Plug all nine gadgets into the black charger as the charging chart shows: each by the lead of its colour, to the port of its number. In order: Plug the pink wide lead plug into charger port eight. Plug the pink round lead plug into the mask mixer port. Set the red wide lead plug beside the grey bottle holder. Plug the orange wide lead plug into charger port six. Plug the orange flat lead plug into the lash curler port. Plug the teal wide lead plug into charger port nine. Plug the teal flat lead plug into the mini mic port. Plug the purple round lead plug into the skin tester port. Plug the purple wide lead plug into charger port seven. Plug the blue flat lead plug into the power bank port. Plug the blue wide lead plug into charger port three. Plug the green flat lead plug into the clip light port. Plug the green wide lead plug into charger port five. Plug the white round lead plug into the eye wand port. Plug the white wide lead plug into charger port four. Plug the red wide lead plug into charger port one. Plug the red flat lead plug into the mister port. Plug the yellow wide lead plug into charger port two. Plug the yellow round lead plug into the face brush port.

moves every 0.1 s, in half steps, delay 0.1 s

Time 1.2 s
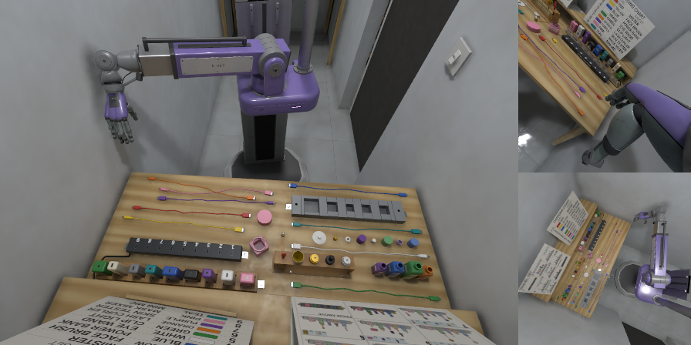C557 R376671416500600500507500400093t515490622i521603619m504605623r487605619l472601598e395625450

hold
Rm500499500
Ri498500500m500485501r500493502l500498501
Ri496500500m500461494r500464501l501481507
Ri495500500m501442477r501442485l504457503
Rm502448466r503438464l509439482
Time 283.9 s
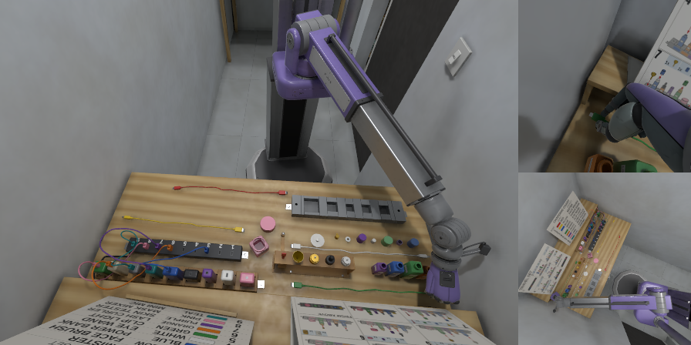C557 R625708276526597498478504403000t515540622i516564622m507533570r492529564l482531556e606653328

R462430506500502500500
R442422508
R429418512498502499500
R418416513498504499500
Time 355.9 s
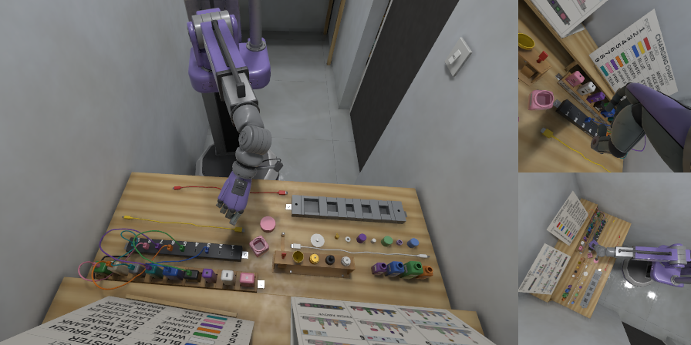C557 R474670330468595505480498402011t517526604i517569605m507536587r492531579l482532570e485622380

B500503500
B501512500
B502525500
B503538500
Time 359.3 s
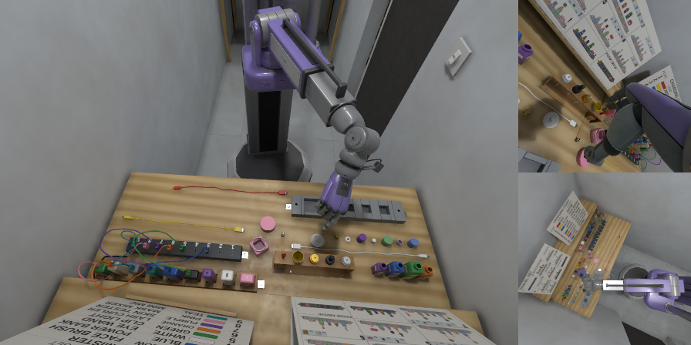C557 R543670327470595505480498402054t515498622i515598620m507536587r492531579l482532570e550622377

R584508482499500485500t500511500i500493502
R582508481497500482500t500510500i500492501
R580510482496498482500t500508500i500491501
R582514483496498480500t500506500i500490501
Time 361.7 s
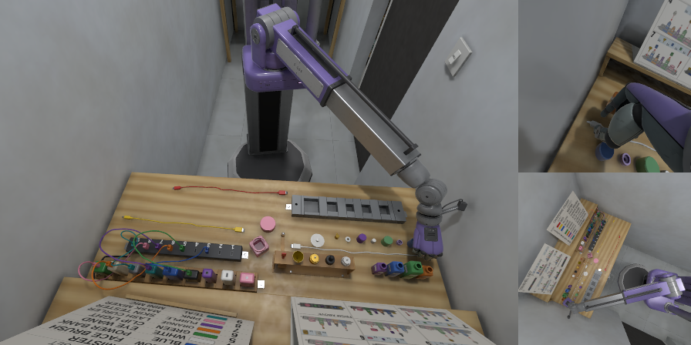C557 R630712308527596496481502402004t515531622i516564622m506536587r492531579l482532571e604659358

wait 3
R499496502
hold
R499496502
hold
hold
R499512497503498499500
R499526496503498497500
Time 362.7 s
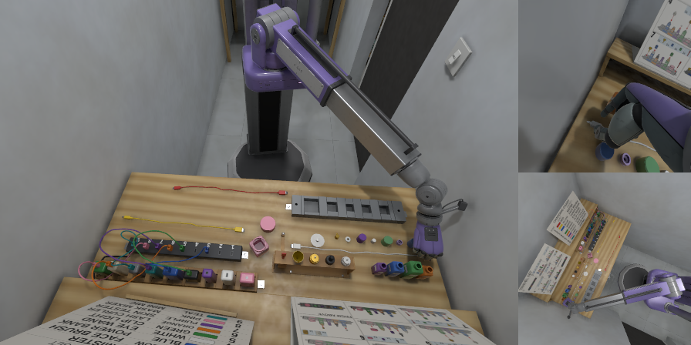C557 R630712308527596496481502402004t515531622i516564622m506536587r492531578l482532571e604659358

R499528496503498499500
R499522497
R500516500
R499512502
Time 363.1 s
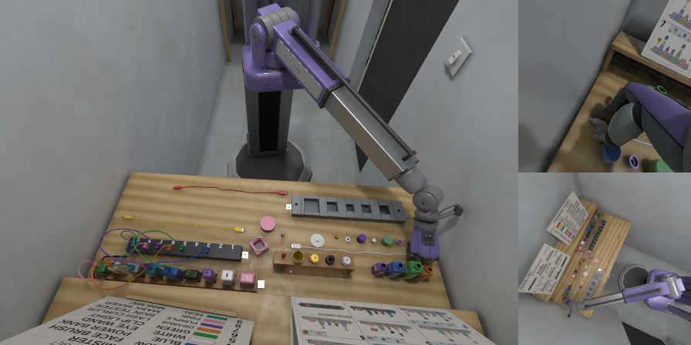C557 R630718307527596499482504402004t515531622i516564622m506536587r492531578l482532571e604663356

R499508502
R498504499
hold
Rt500504500i500498500
Rt500506500i500497500
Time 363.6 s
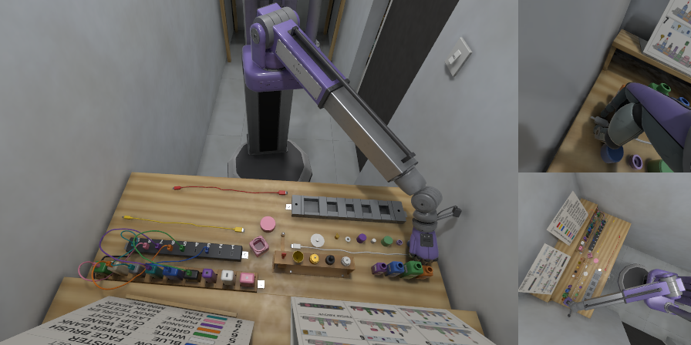C557 R631720307528596499482504402004t515530622i516564622m506536587r492531578l482532571e604665356

hold
Rt500507499i501496499
Rt500506499i501495499
Rt500506499i501497499
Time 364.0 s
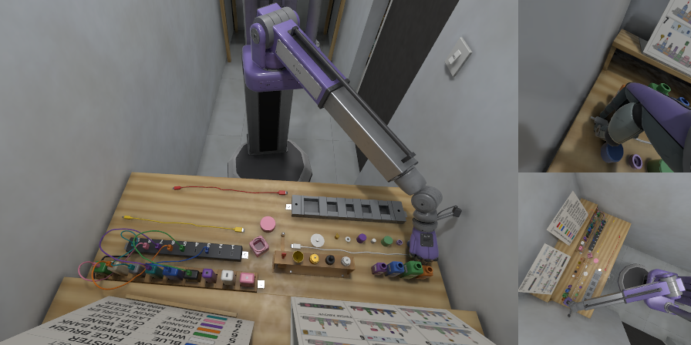C557 R631720307528596499482504402000t516534623i516560622m506536587r492531578l482532571e604665356

Rt500503499i499506501
Rt500507497i499502500m500500498r500500498l501500499
Rt500511495i500496499m500498496r500499496l501499496
Rt500511495i501492498m500498496l502499496
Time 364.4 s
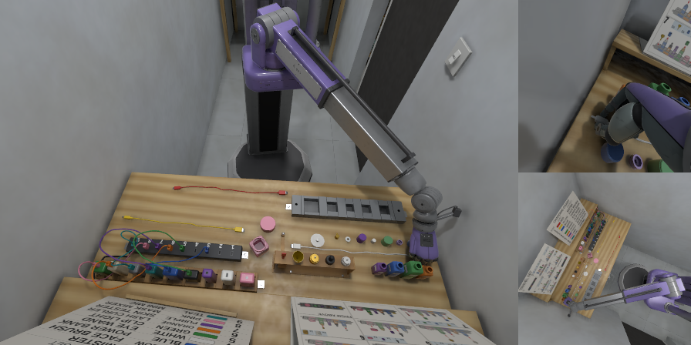C557 R631720307528596499482504402000t516537621i516562622m506536586r492531578l482532570e604665356

Rt500509497m500498496r500499496l502499496
Rm500498496r500499496l502500496
Rm500498496r500499496l501499496
Rm500499496r500499496l501499496
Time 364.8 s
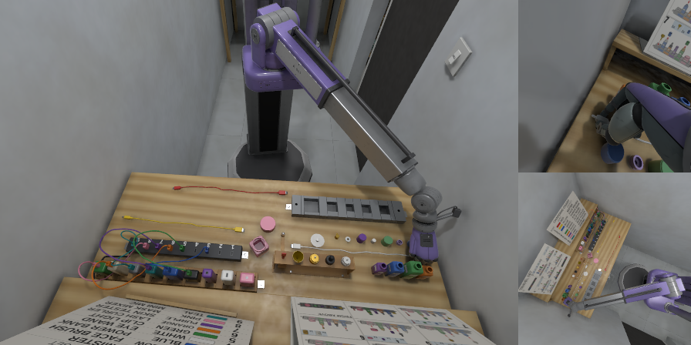C557 R631720306528596499482504402000t516539621i516562622m506534582r492530573l484531564e604666356

Rm500499496r500499496l501499496
Rt501507497m500499496r500499496
Ri501492498m500499496r500499496
R499492502t501512495i502487497m500499496r500499496l500501499
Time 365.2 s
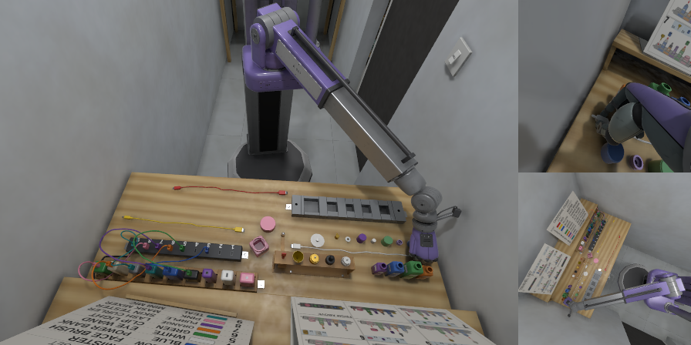C557 R631720306528596499482504402000t516539621i516562622m506533578r492529570l484530560e604666356

R499482502t502514494i503485496m501499496r500500496l500501499
R497468501t501512496i502488497m501499496l500501499
R497456501t501506498i501494499m500500496r500500497l500501499
R495446503t501504499i500496499r500500497
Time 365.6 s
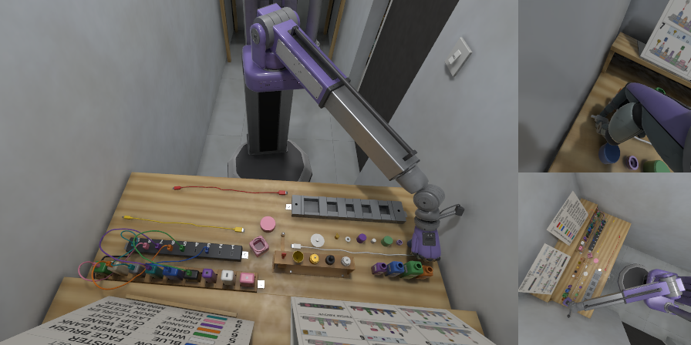C557 R631717306527596499482504402000t516539620i517561622m507532574r492528566l484530558e604663356

R492440504
R482432504m500501499
R465424505499498497500t501508498i501492498r499501498
R445416507
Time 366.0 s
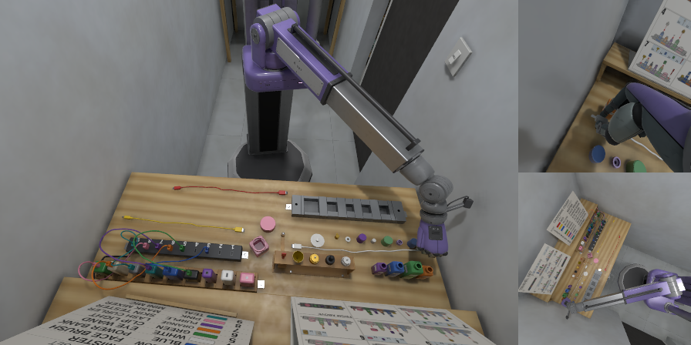C557 R629704307528596498482504402000t516538621i516562622m507532571r492528565l483531557e603652357

R428408508499498497500
R417408510498498499500t501510497i501492498
R412408511498496499500t501511496i501489497
R412408511t501513495i502487497
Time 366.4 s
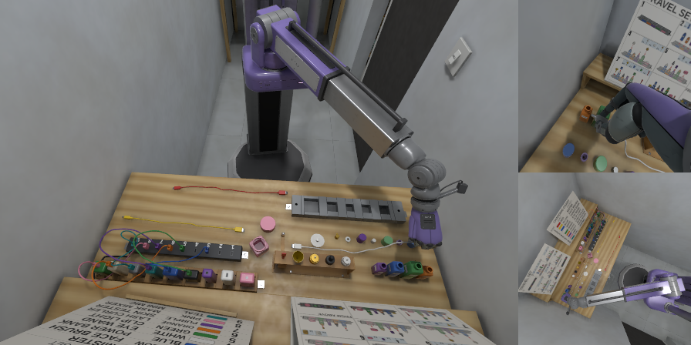C557 R612683308529596497484502401000t516539622i516562622m507533570r492529564l483531556e588636359

R412408511499498497500t501514494i502485496
R412408511499496497500t502516493i503483495
R414408511t502518492i503482494m500500499
R412408511498496499500
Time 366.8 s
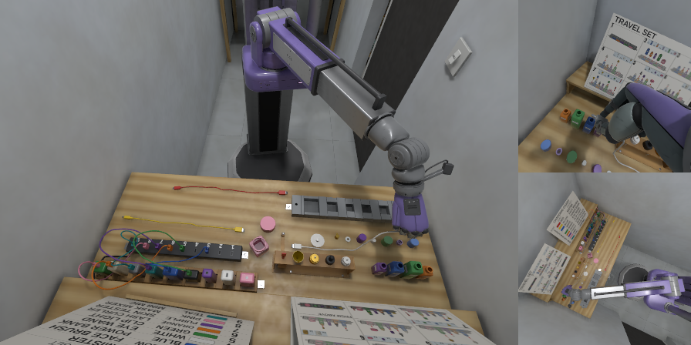C557 R594664310531595497487502401000t516540622i516561622m507533570r492529564l483531556e571620363

R410410510
R406412511498498499500
R408414511499498497500
R403418512
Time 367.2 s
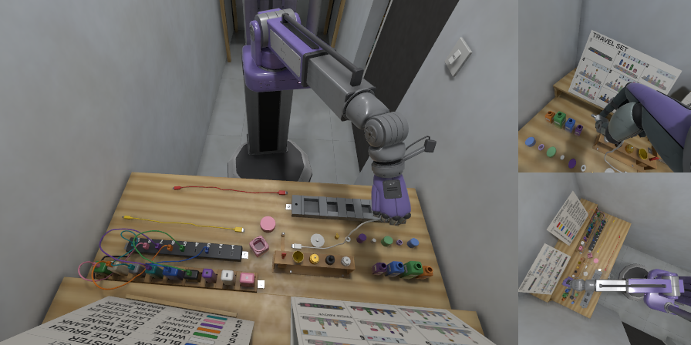C557 R574645312531595496488500401000t516540622i517561622m507533570r492529564l483531556e553604365

R399424513500498500500
R399434513
R401444511
R415458510
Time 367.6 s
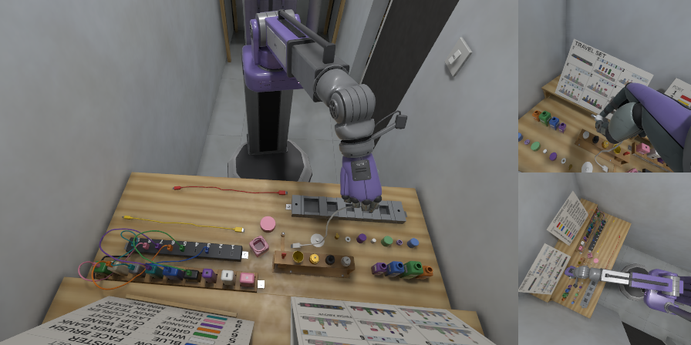C557 R553629314532595497490500401000t516540622i517561622m507533570r492529564l483531556e535591368

R427468510
R447480508
R462486506t502513495i501488497r500500498
R478492503t501508497i500493498
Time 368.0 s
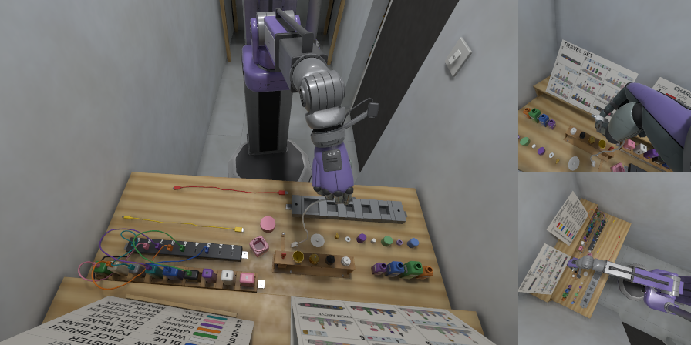C557 R539624315532595497490500401000t516540622i517561622m507533570r492529564l483531556e522585369

R491496503
hold
Rr500500499
hold
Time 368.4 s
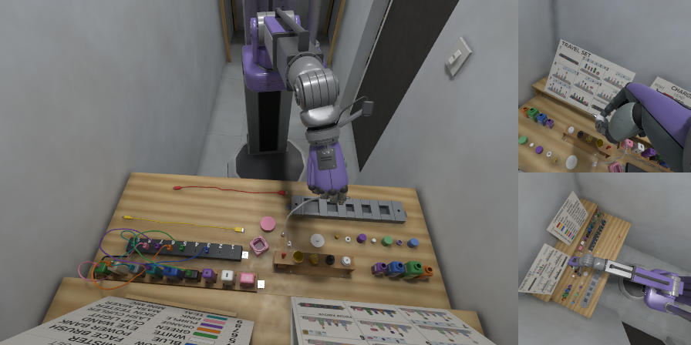C557 R537623316532595497490500401000t516540622i516562622m507533570r492529564l483531556e519584369

hold
hold
R499500502
hold
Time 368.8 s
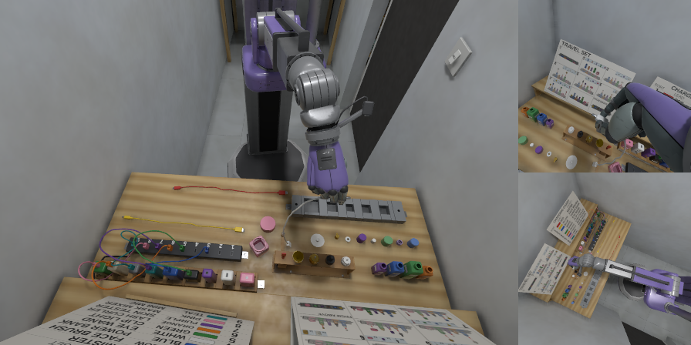C557 R537623316532595497490500401000t516540622i516562622m507533570r492529564l483531556e519584369

hold
hold
hold
hold
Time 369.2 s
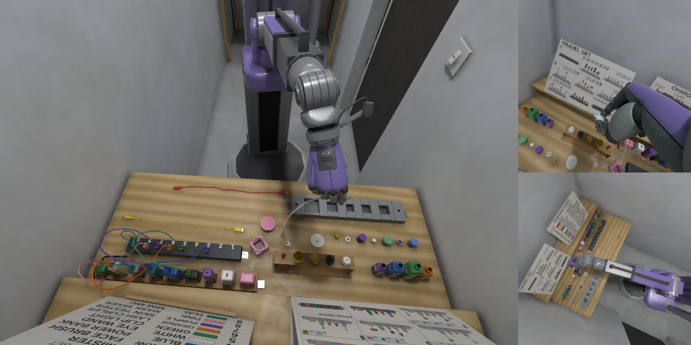C557 R538623316532595497489500401000t516540622i516562622m507533570r492529564l483531556e519584369

hold
R499474504
R498448506
R491426508
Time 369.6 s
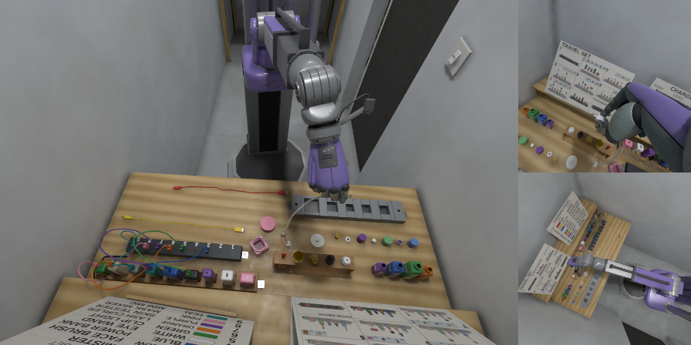C557 R538620316532595497489500401000t516540622i516562622m507533570r492529564l483531556e519583370

R482418509
R468424513
R456442517t501509497i501490498
R445470520
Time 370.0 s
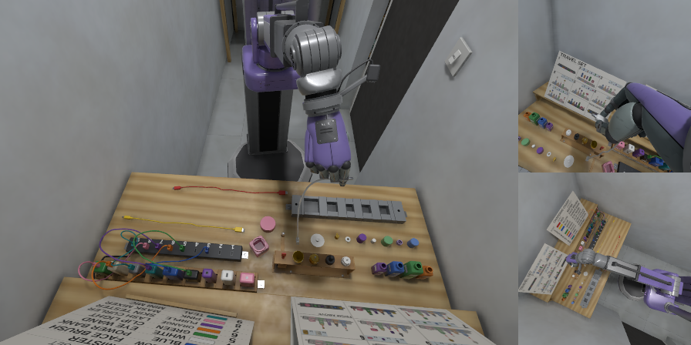C557 R533604318532595497489500401000t516540622i516562622m507533570r492529564l483531556e516569370

R436488523t501507497i501491498
R425498528t501508497i501492498
R414500530
R402500535
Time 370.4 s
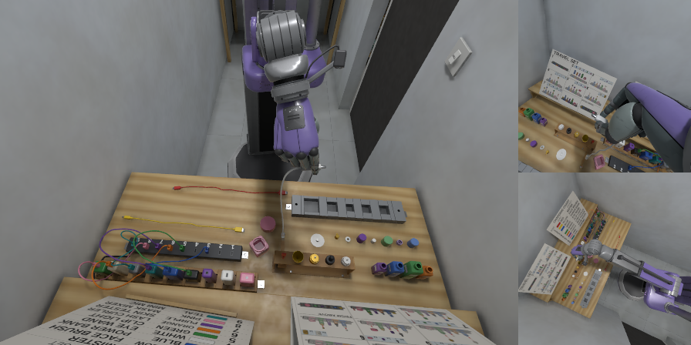C557 R518602323532595497489500401000t516539622i516561622m507533570r492529564l483531556e505566375

R393498538t501511496i501491498
R390498539t501513494i501489497
R390500539t501515494i502487497
R390502539t502517493i503485496
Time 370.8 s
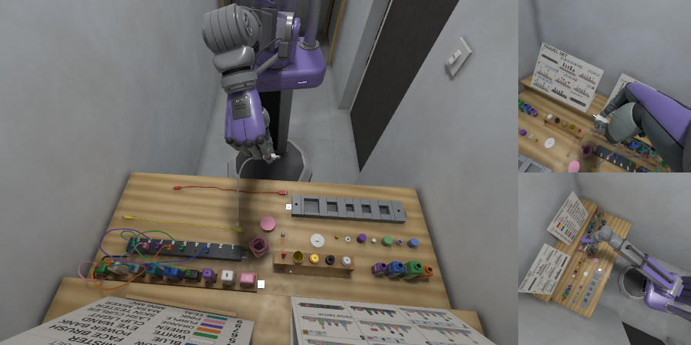C557 R496602330532595497490500401000t516540622i516562622m507533570r492529564l483531556e487567381

R390504539t502517493i503482495
R390508539t502519491
R390510539
R393512538
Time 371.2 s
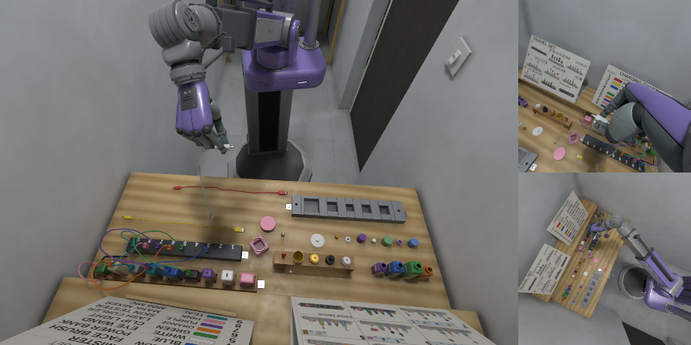C557 R472604338532595497490500401000t516539622i516560622m507533570r492529564l483531556e466568388

R393514538499500502500
R390516539
R390516539
R391514537
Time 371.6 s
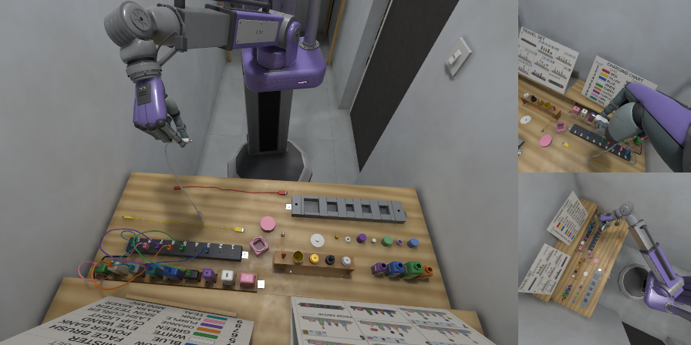C557 R448607346532595496490499401000t516539622i516560622m507533570r492529564l483531556e447571395

R393514538
R392514540
R393512538
R400508534
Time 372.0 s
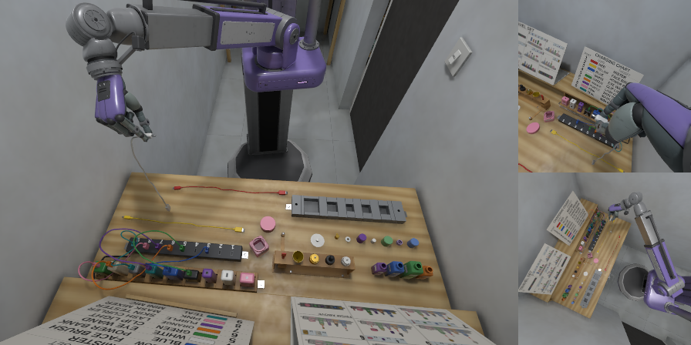C557 R424610354532595496490499401000t516539622i516560622m507533570r492529564l483531556e426573401

R411506532
R423502529
R435502525
R447512520
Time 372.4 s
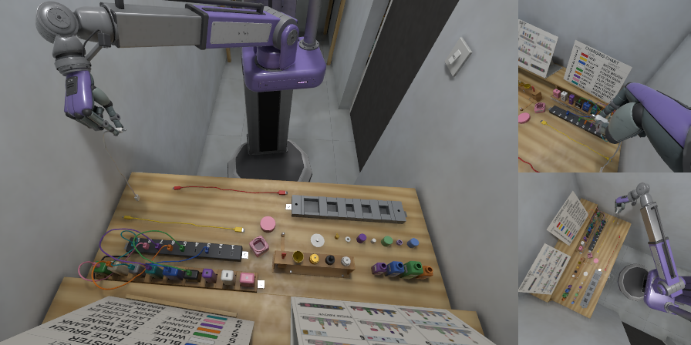C557 R405612360532595496490499401000t516539622i516560622m507533570r492529564l483531556e408574405

R456528517t502517492i502486496
R466544512t502511495i501492498
R476550509t501509497i500495499
R490546505
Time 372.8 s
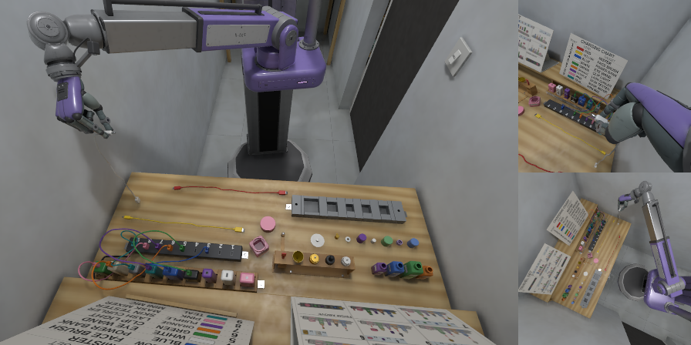C557 R396619363532595496490499401000t517539622i516561622m507533570r492529564l483531556e399579408

R499534502i501493499
R502518501
hold
hold
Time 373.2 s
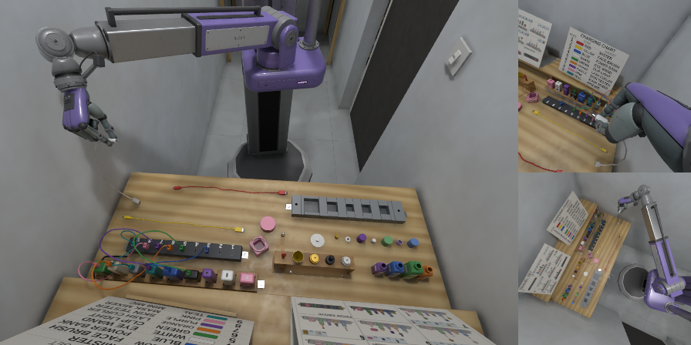C557 R395625364532595496490500401000t517539622i516562622m507533570r492529564l483531556e398586409

hold
hold
R504498499
hold
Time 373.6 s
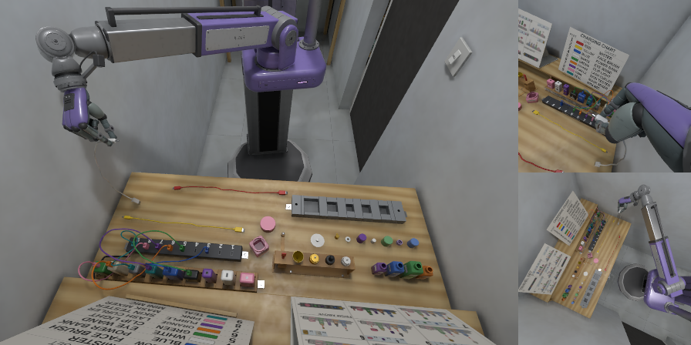C557 R395625364532595496490500401000t517539622i516562622m507533570r492529564l483531556e398586408

hold
hold
hold
R522498499
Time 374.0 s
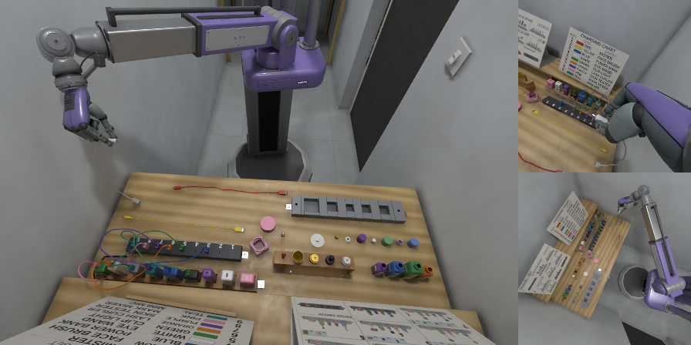C557 R396625363532595496490500401000t517539622i516562622m507533570r492529564l483531556e398586408

R546500496
R567506495
R582512494
R598520490
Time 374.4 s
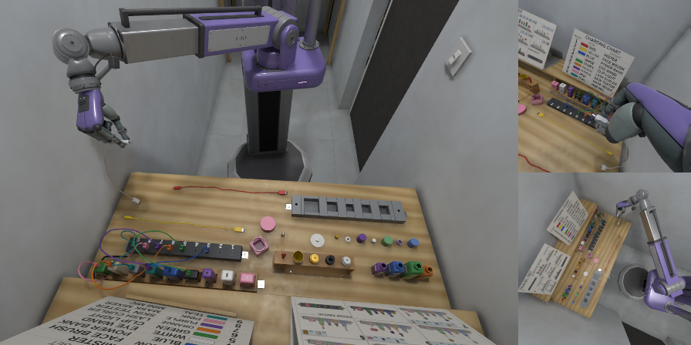C557 R406626362532595496490499401000t517539622i516562622m507533570r492529564l483531556e406586408

R607528489t500511495i501491498
R607534489t501513494i502489497
R602540490t501515493i502487496
R598550490t502516493i503484496
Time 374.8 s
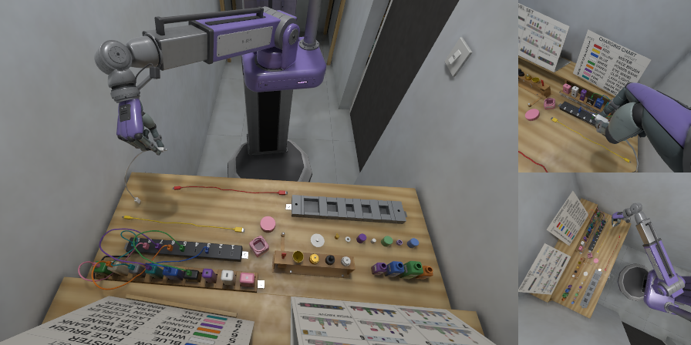C557 R428633360531595496490500401000t516540621i516562622m507533570r492529564l483531556e426592408

R596562490t501513494i502486496
R587572491t501515493i502484495
R583578492t502517492i502482495
R578582492t502519491
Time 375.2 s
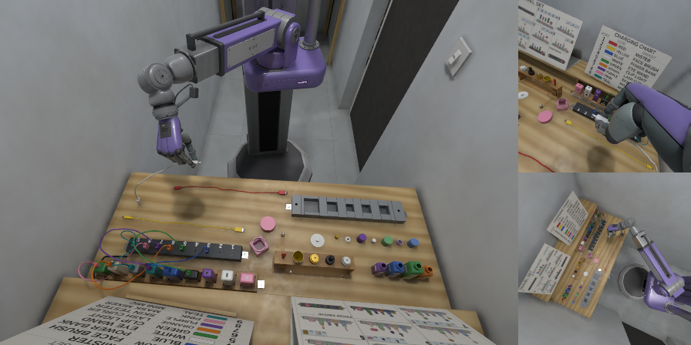C557 R446645358531595496490500401000t516540621i516562622m507533570r492529564l483531556e445604408

R577586492
R574590493
R570590494
R565592494
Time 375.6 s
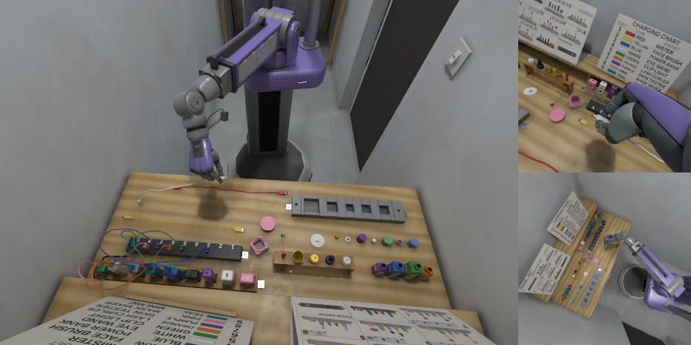C557 R465667356532595497490500401000t516540621i516561622m507533570r492529564l483531556e459620408

R565594496
R564594498
R562594497
R556594497
